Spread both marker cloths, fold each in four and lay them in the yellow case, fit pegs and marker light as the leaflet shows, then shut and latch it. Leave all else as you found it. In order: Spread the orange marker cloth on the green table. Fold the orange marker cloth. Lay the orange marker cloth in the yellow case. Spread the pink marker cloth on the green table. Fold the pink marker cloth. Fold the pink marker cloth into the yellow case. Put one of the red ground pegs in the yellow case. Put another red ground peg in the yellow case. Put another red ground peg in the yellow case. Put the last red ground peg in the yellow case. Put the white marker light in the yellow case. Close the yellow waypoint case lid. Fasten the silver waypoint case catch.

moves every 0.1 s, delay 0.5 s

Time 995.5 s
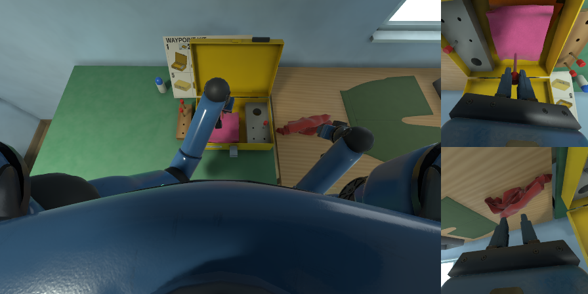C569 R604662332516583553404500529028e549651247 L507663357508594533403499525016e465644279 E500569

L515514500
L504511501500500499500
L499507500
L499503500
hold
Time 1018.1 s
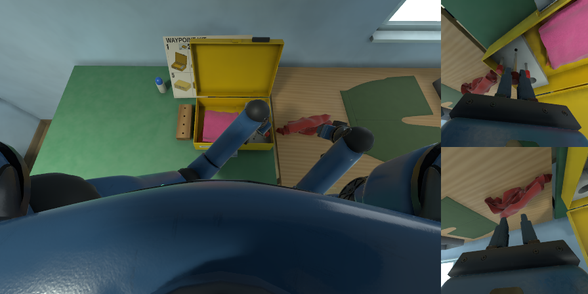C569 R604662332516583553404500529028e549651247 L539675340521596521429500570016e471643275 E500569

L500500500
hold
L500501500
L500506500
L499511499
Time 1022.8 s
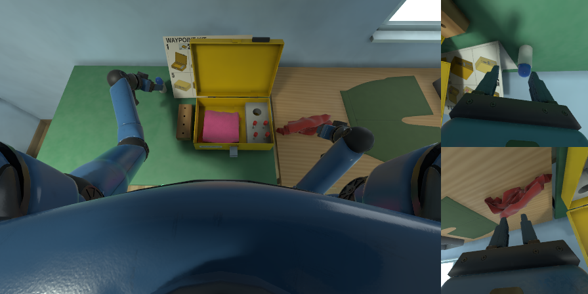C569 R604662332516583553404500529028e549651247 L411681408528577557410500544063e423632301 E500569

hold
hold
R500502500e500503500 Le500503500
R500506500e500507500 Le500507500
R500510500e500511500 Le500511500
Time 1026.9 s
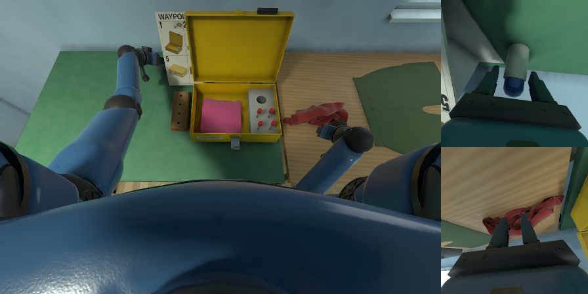C569 R604662332516583553404500529028e549651247 L417670439519570569403501526063e425612322 E500569

hold
hold
R500498500 L500498500
R500492500e500493500 L500493500e501494499
R500485500e500484499 L500484500e500485500
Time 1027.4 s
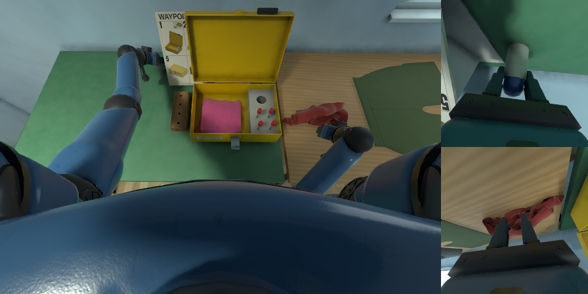C569 R604662332516583553404500529028e549651247 L417670439519570569403501526043e425611323 E500569

R501478500e500480500 L500476500e500481499
R500474499e502480502 L500472499e501483498
R500476499e501480501 L500476499e501483498
R500481500e500480499 L500481499e500481499
R500481500e499480499 L500481500e500481500
R500480500e500480500 L500479500e500481500
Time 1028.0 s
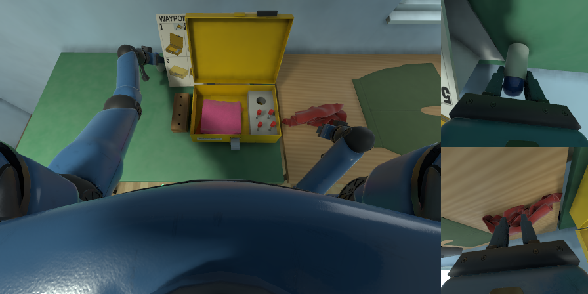C569 R604662332516583553404500529028e549650247 L417670439519570569403501526043e425611322 E500569

R501480500e500480500 L500480500e500481500
R500481500e500480500 L500480499e500481500
R500482500e499480498 L500481499e500480500
R500487500e497480496 L500487500e500478502
Le500486502
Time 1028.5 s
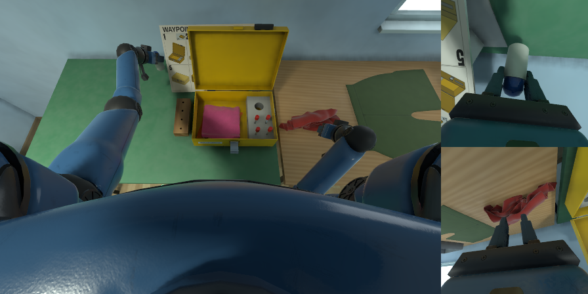C569 R604660332516583553404500529028e550651247 L417668438519570569403501526043e425612322 E500569

hold
L500499500
hold
hold
R500499499 L501497489499502501500
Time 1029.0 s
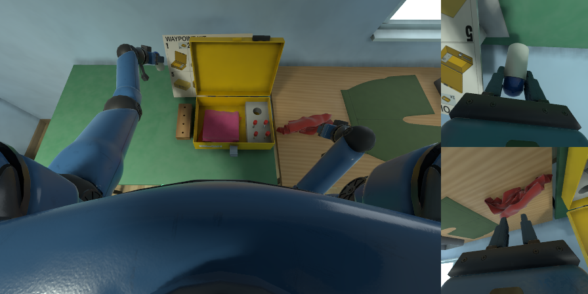C569 R604662332516583553404500529028e549651247 L417670439519570569403501526043e425612322 E500569

L502496477497505501500
L507497464494507501500
R500499499 L513495455492510501500
L523495449492512501500
L534495447492513500500
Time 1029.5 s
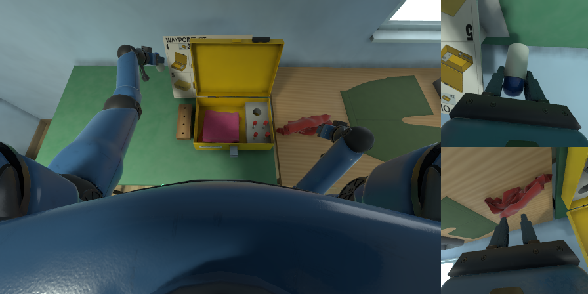C569 R604662332516583553404500529028e549651247 L417670438519570569403501526043e425612322 E500569

L545497450492514499500
L553498457493514498500
L558499462494513498500
L560500466495513497500
L563501471497514497500
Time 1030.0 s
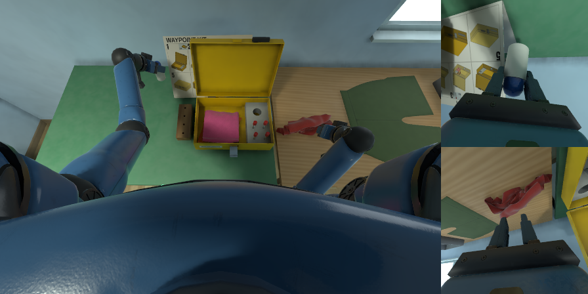C569 R604662332516583553404500529028e549651247 L425667415528578556409502542043e430632304 E500569

L565501475498514497500
L565502479499513497500
L566502482501513497500
L567503486503513497500
L567504489504513497500
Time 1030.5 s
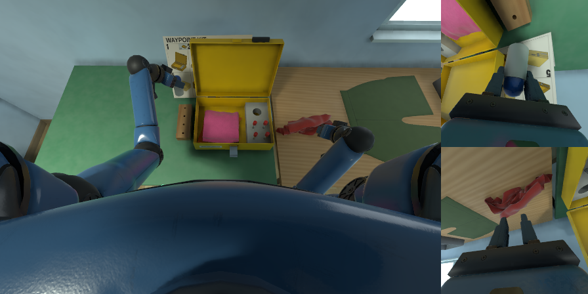C569 R604662332516583553404500529028e549651247 L455667393542582538423511563043e440640294 E500569

L566504491505513497500
L566503492505513497500
L567504492506512496500
L567504493507512496500
L564505493507512497500
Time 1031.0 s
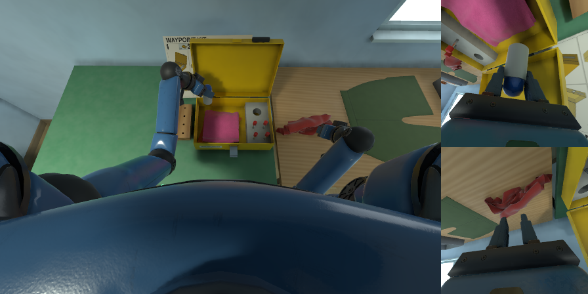C569 R604662332516583553404500529028e549651247 L492669384554580527441512580043e451641291 E500569

L559506493506511497500
L546512495505508497500
L530517497504505498500
L515517498
L504513500
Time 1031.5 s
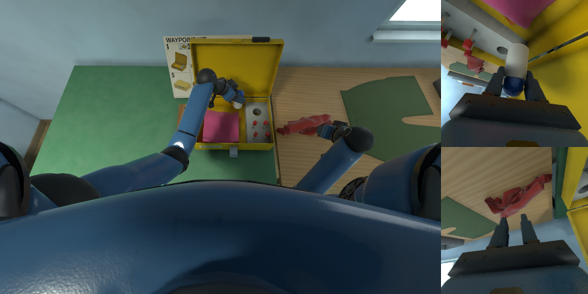C569 R604662332516583553404500529028e549651247 L525671380563574522461506592043e460639293 E500569

L499508500501500500500
L499503500
hold
hold
L499500500500500497500
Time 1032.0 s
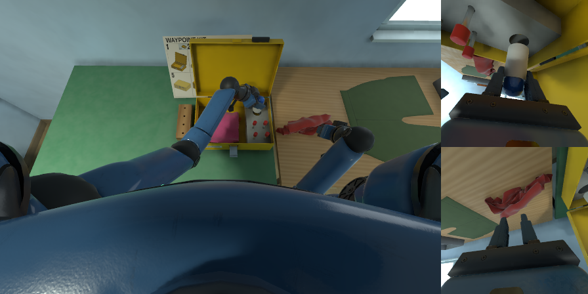C569 R604662332516583553404500529028e549651247 L547679378569570519473500596043e469634296 E500569

L498501499501500494500
L497502498502500493500
L497502499502500493500
L498502500501500495500
L499503499501500498500
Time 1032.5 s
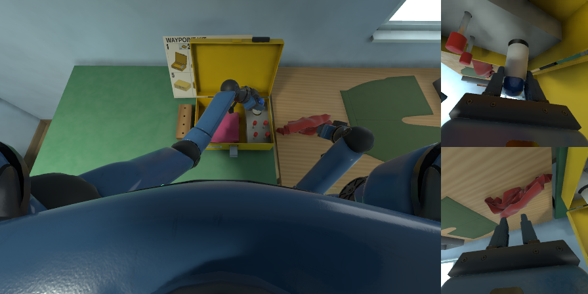C569 R604662332516583553404500529028e549651247 L547681378569570519473499596043e468635296 E500569

L499503499
L498502499
L498502500499500502500
L499503500498500505500
L500505500498500507500
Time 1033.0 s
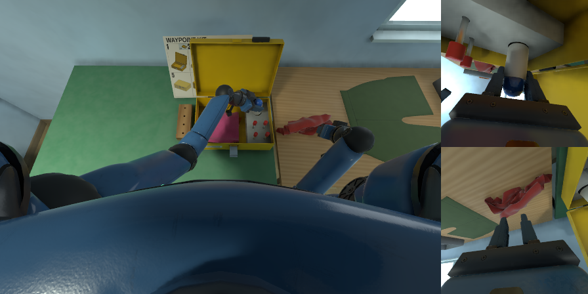C569 R604662332516583553404500529028e549651247 L546682377576561521473500596043e466637294 E500569

L501506500498500508500
L501507500498500507500
L500507500
L498506500499500503500
hold
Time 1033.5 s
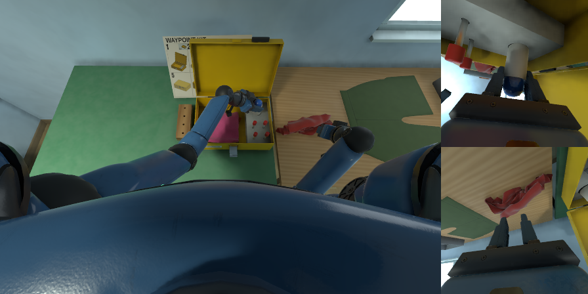C569 R604662332516583553404500529028e549651247 L546683378574564521474500596043e467636295 E500569

hold
hold
L497506499
L496512499
L496516500
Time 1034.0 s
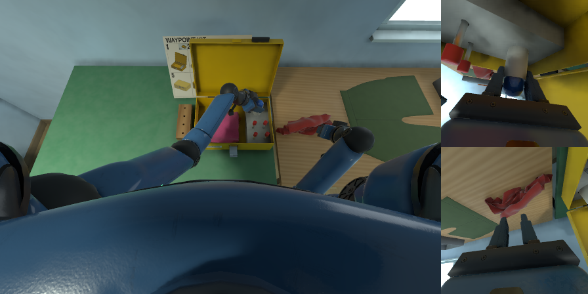C569 R604662332516583553404500529028e549651247 L547685377570569519474500597043e469634296 E500569

L495518500
L495515499
L495510499
hold
hold
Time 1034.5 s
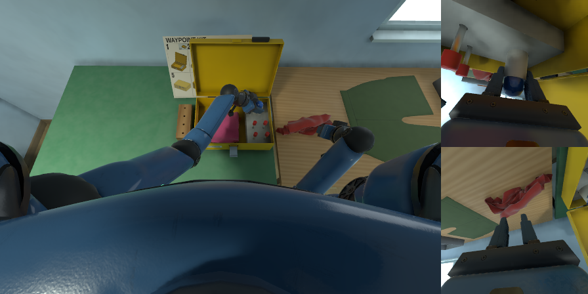C569 R604662332516583553404500529028e549651247 L547688378570569519474499597043e469634297 E500569

hold
L499499500500500500500
hold
hold
hold
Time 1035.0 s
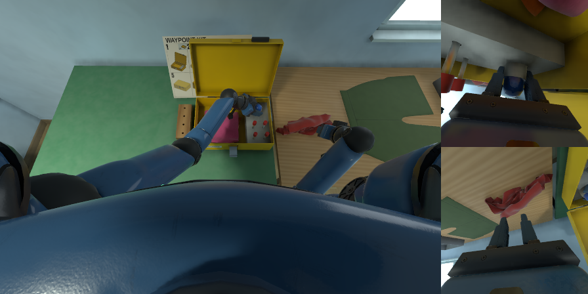C569 R603662332516583553404500529028e549651247 L547693377570569519474499597043e469633298 E500569

L500499500500500500500
hold
hold
hold
L500500500500500500521
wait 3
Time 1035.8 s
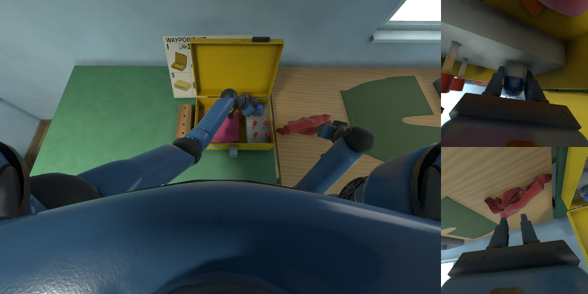C569 R604662332516583553404500529028e549651247 L548693378570569519474500597043e470633298 E500569

hold
hold
R499499501500500500540 L498499499
R494495507499499502540 L492497498500500502500
R487489514498498503540 L485493496
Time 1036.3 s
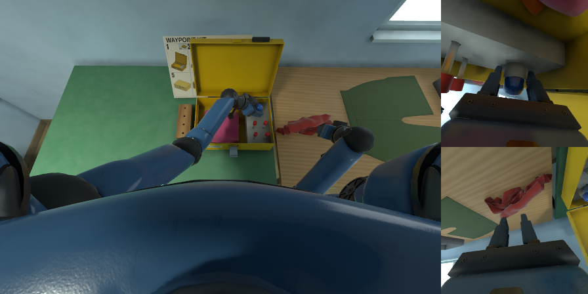C569 R604662332516583553404500529028e549651247 L548693378570569519474500597060e470633298 E500569

R479483524497496505540 L480485495
R471477534497495507540 L475478494499499500500
R467474539498495506530 L468477492497496501500
R465474541499495504500 L460480489496493503500
R464474542501495502500 L451485487494489505500
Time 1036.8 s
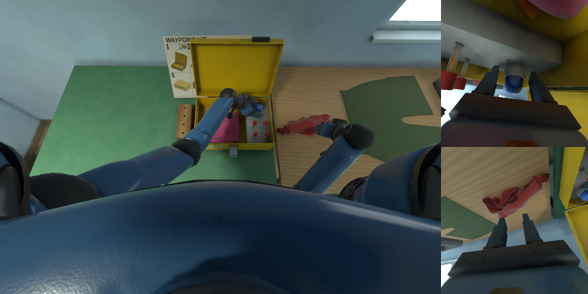C569 R602661335514584553404498528042e550651248 L545692377569570519474499597064e469634297 E500569

R464474542502495500500 L443488485492485506500
R465474542503495498500 L439490484492482506500
R465475542503496498500 L438492484493480507500
R465475543502496498500 L437492484493480507500
R466475543502496498500 L437491484494480506500
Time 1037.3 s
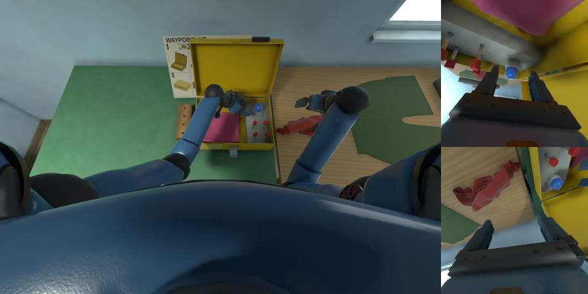C569 R585648354502587550402491520094e559649267 L527681372565573522466502594064e460642287 E500569

R467475542501496498500 L437491484495479506500
R467475542500496498500 L437491483496478505500
R466474542500496498500 L437491484497478505500
R467475542499496498500 L437491484498478505500
R469477540498497498500 L437491484499478504500
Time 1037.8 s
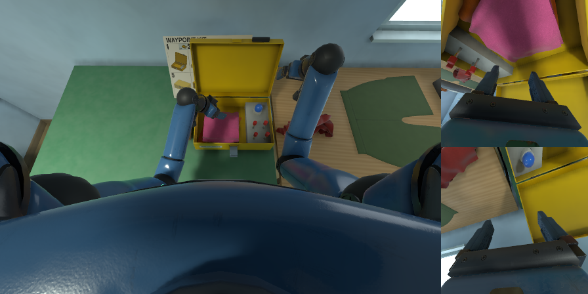C569 R563632381501584554401494511094e557640294 L490675362544584532431508572064e448649268 E500569

R472480536498497498500 L436491484500478503500
R479485527498497499500 L436490484501478503500
R487490517499498499500 L436490483502478503500
R495495507 L437489484503478503500
R500499501500500500500 L438489484504478503500
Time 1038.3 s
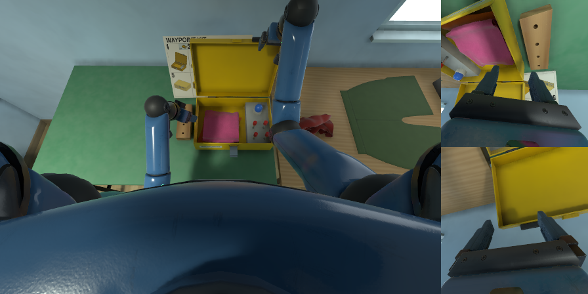C569 R544619404501586551400498504094e548623316 L455670353521588542407504538064e444651255 E500569

L440489484505479502500
L445491486505482502500
L458493490504486502500
L473496494503491501500
L487498497
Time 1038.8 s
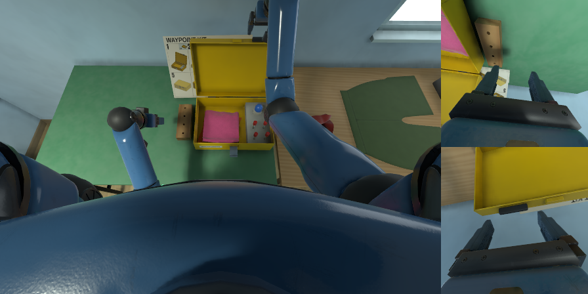C569 R537614413501587549400500501094e544614323 L420664343498586550400499497064e445651248 E500569

hold
L500499500500499500500
hold
hold
R500507500492500500500
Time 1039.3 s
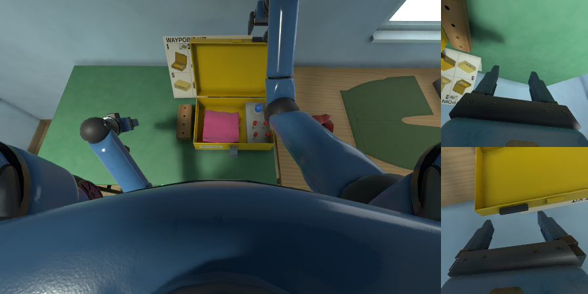C569 R537614413501587549400500501094e544615323 L400661338485583554403499475064e446651247 E500569

R500514500484500501500 L500500500
R501516501486500501500
R501516502490500500500
R500512502
R500508501
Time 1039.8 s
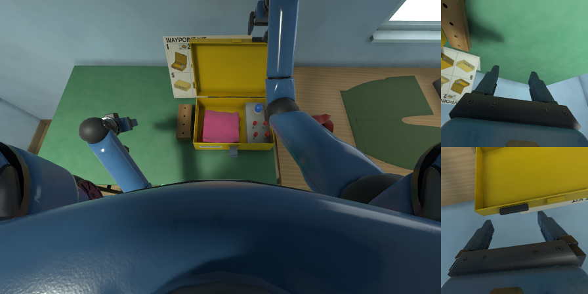C569 R537616413501589545400500501094e544613324 L400661338485583554403499474064e446651247 E500569

R500504500500499500500
hold
R500500500500500500466
hold
hold
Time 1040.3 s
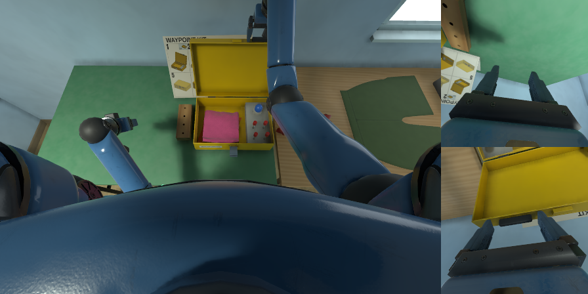C569 R538623413500595530400500501094e544608327 L400661338485583554403499474064e446651247 E500569

hold
hold
hold
hold
hold
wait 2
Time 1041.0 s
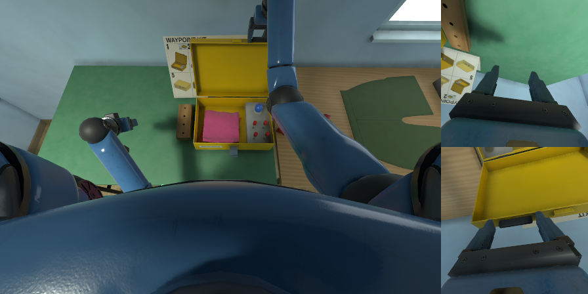C569 R538623414500595530400500501073e544608327 L400661338485583554403499474064e446651247 E500569

R501499496503501500500
R502498489507501500500
R502497481511501500500
R502497473515501500500
R502497467516501500500
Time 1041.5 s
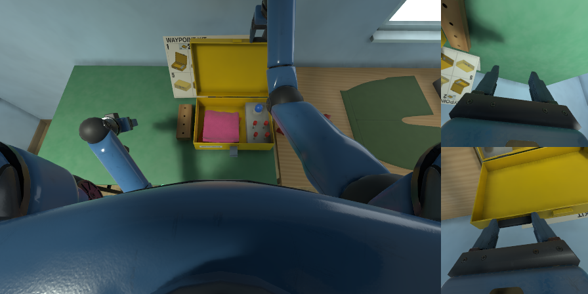C569 R538623414500595530400500500070e545608327 L400661338485583554403499474064e446651247 E500569

R502499464514501500500
R501502461511501500500
R501505457508501500500
R501509453506501499500
R501513452505501499500
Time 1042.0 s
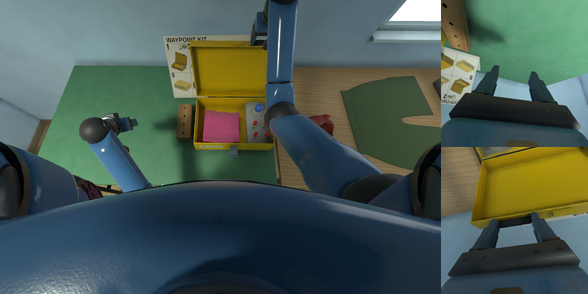C569 R538621404500589546400500501070e545624315 L400661338485583554403499474064e446651247 E500569

R501518454503501499500
R501521457504501500500
R501523462510501500500
R501524467516501499500
R501524472519501499500
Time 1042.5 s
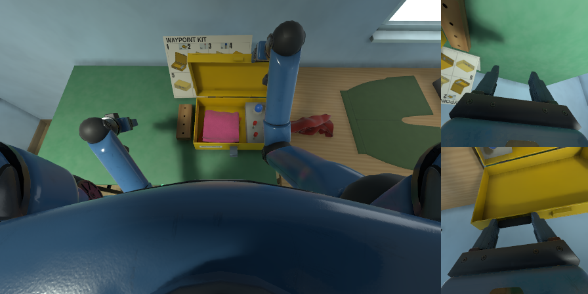C569 R537622380500577564400500501070e546641292 L400661338485583554403499474064e446651248 E500569

R501522477521502499500
R500525476518501499500
R500529473511500500500
R500536471502500500500
R500542471495500499500
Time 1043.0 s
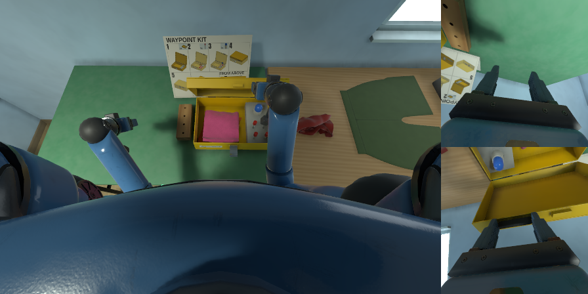C569 R537631358500561579400499500070e552651251 L400661338485583554403499474064e446651248 E500569

R500545474494501499500
R500546479497501499500
R500545483501501499500
R500542487504501499500
R500537491507500500500
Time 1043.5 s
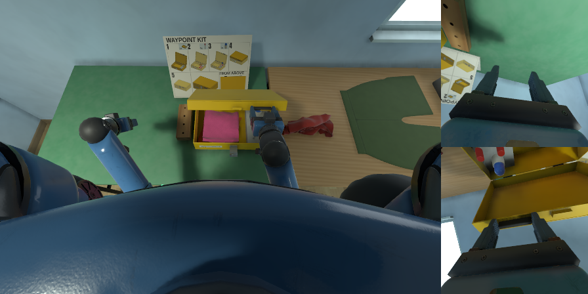C569 R537646342501542591400499501070e567643216 L400661338485583554403499474064e446651248 E500569

R500532494508499500500
R499526496507499500500
R499521498506500500500
R500516500505501500500
R500512500504501500500
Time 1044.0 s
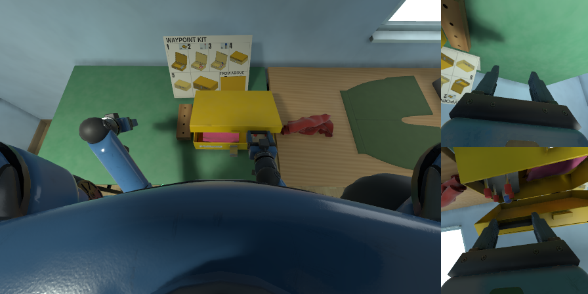C569 R537669330502541591400500502070e579636209 L400661338485583554403499474064e446651248 E500569

R499509501502500500500
R499507501501500500500
R499505501502500500500
R499504501
R499503501501500500500
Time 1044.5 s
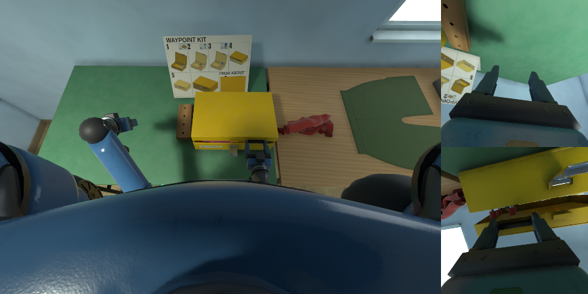C569 R537681327501529596400500501070e582637212 L400661338485583554403499474064e446651248 E500569

R499502501
hold
hold
R500500500
hold
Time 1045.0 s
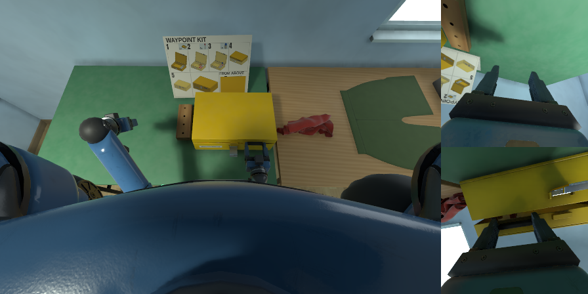C569 R537685327501525597400500501070e582637213 L400661338485583554403499474064e446651247 E500569

hold
hold
R500500500
hold
hold
hold
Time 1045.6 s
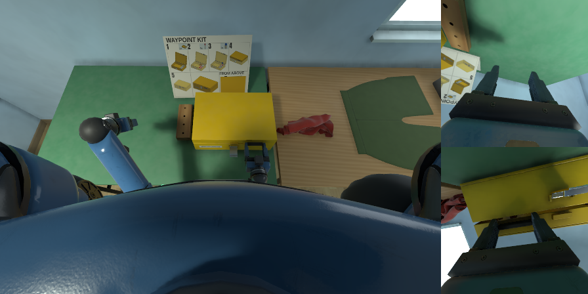C569 R537685326501525597400500501070e582637213 L400661338485583554403499474064e446651247 E500569

R500499500500500500512
hold
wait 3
R500499498498500500500
R499498495495500500500
R497498489490500500500
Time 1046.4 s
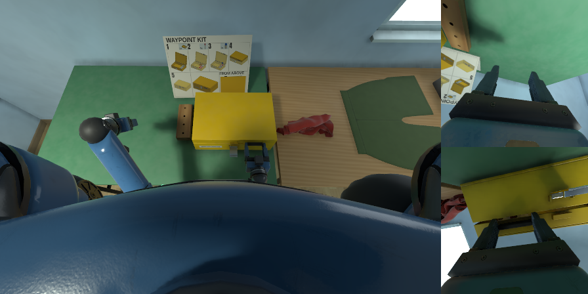C569 R537685327501525597400500501075e582638213 L400661338485583554403499474064e446651247 E500569

R495501483486498500460
R489508479487494499460
R482516478490490499460
R476523480493486499500
R472527484495484499500
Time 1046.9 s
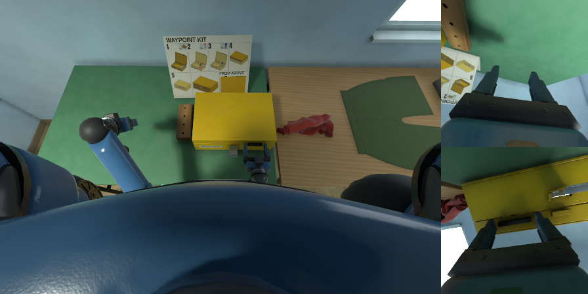C569 R537685325501531595400500501082e585636213 L400661338485583554403499474064e446651247 E500569

R468525490497485500460
R467523495498485501460
R473517499499488500460
R481510501500492500460
R489505501500495500460
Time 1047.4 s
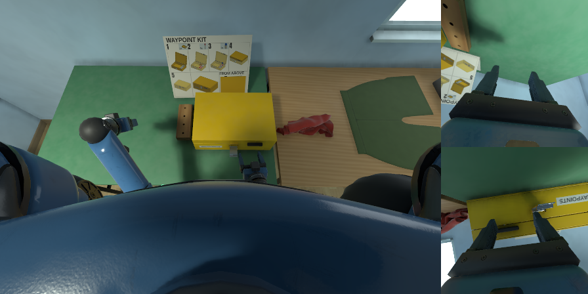C569 R527693314486548586401501484062e594634218 L400661338485583554403499474064e446651247 E500569

hold
hold
hold
hold
hold
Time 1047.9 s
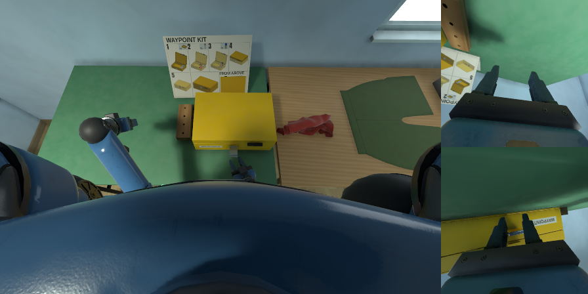C569 R514702312469550581407501464026e590638222 L400661338485583554403499474064e446651247 E500569

R501500507
R501499513
R501494512
R501488507
R500481503
R500477502
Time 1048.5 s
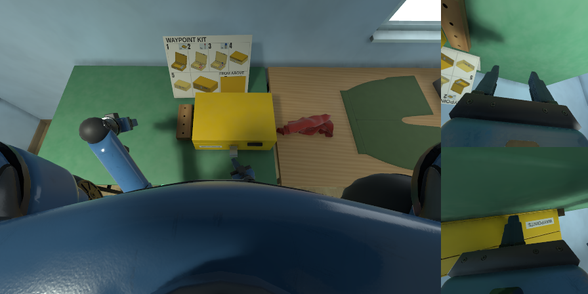C569 R513703312467550580408501462000e589638222 L400661338485583554403499474064e446651247 E500569

R500477505
R500479509
R500484510
R500490510
R500494508
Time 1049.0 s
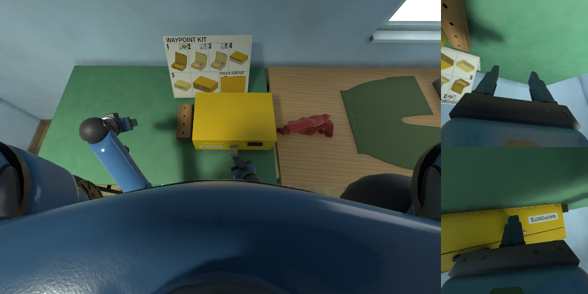C569 R514696317467550580408501462000e585638217 L400661338485583554403499474064e446651248 E500569

R500496506
R501498504
hold
hold
hold
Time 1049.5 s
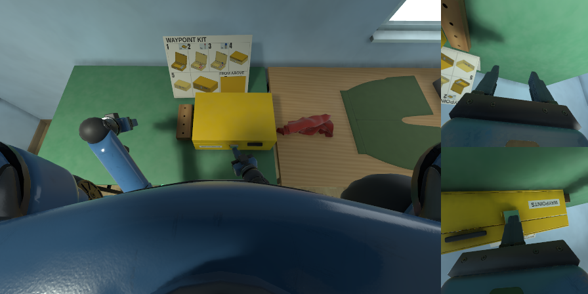C569 R514688321467550580408501462000e581638214 L400661338485583554403499474064e446651247 E500569

R500497497499501501500 L500500500500500500530
R501495492497501501500
R506490487496501500500
R511482485495502499540
R520476487496504499540
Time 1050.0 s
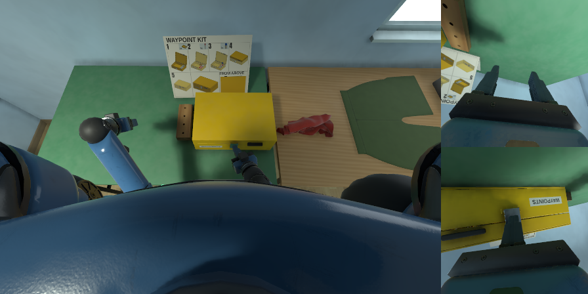C569 R514687323467550580408501462000e580639214 L400661338485583554403499474064e446651247 E500569

R528472490499506499540
R534470492500507499540
R535470493501507500540
R531475494502506501540
R526480495502504501540
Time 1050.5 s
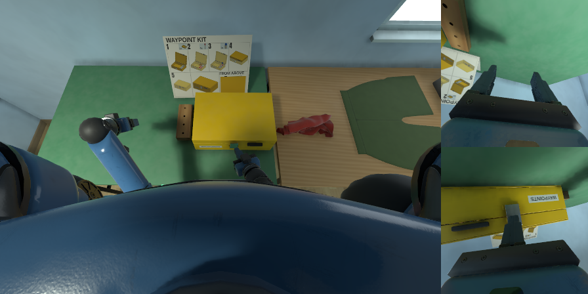C569 R517681317470556577407498465000e584634208 L400661338485583554403499474088e446651247 E500569

R523483495502504500540
R519485496502503500535
R513489498502501501500
R506495500
hold
